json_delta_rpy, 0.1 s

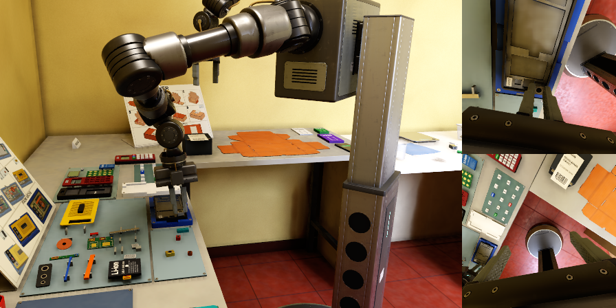R 526 -43 335, 0 0 -100, 0 -100 0, 110. L 295 390 36, -13 0 -99, -69 -72 9, 16. Base. Camera -372 1175 476, 52 -81 -27, -84 -54 2

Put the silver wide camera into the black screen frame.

{"left": {"position": {"x": 0.2, "y": -0.1, "z": -1.1}, "grip": 0.00}}
